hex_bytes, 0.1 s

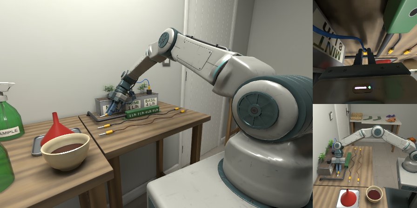R -258 230 722, -46 81 -36, 65 3 -76, 14. Base. Camera 1117, 0 24 97, 100 0 0

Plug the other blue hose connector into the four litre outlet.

82086F7368128E46E8FCD800800800
